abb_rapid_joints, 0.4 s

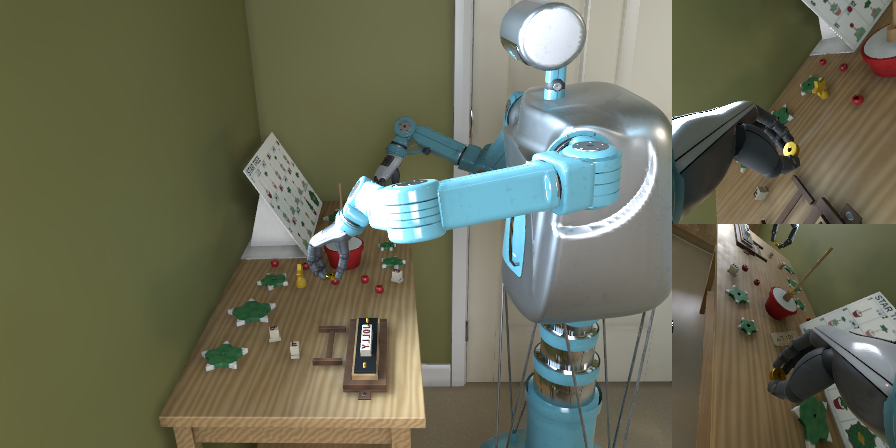R joints 13 46 25 89 74 -95 -59, 417 -485 91, 0 0 -100, 68 74 0, 19, tips 15 28 124, 24 61 126, 7 62 125. L joints 95 23 -104 100 49 -62 76, 537 31 115, 0 0 -100, -96 27 0, 18, tips 15 -29 124, 23 -64 125, 7 -62 125. Torso joints 300. Base. Camera 373 1208 729, 11 -92 -38, -99 -9 -7
T_ROB_R: MoveAbsJ [13.3,45.7,25.2,89.0,74.4,-94.8,-58.9], vmax, fine, tool0;
T_ROB_R: g_MoveTo 18.6;
T_ROB_R: Set_thumb [15.2,28.0,124.2];
T_ROB_R: Set_index [23.8,61.0,125.6];
T_ROB_R: Set_middle [6.5,62.1,125.4];
T_ROB_L: MoveAbsJ [95.4,22.7,-103.9,99.7,48.6,-61.9,75.7], vmax, fine, tool0;
T_ROB_L: g_MoveTo 18.1;
T_ROB_L: Set_thumb [15.2,-29.5,124.3];
T_ROB_L: Set_index [23.3,-63.5,125.5];
T_ROB_L: Set_middle [6.8,-61.7,124.8];
Set_torso [299.5];
Set_base [0.0,0.0,0.0];

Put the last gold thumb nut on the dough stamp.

T_ROB_R: MoveAbsJ [18.7,47.9,21.5,86.1,76.6,-98.4,-62.1], vmax, fine, tool0;
T_ROB_R: g_MoveTo 3.9;
T_ROB_R: Set_thumb [15.8,38.0,121.7];
T_ROB_R: Set_index [22.8,56.1,124.5];
T_ROB_R: Set_middle [6.5,57.4,123.7];
T_ROB_L: MoveAbsJ [95.4,22.8,-103.9,99.7,48.6,-61.9,75.7], vmax, fine, tool0;
T_ROB_L: g_MoveTo 2.9;
T_ROB_L: Set_thumb [16.7,-42.3,121.2];
T_ROB_L: Set_index [21.7,-53.6,122.5];
T_ROB_L: Set_middle [6.7,-58.5,123.6];
Set_base [0.0,0.3,0.0];
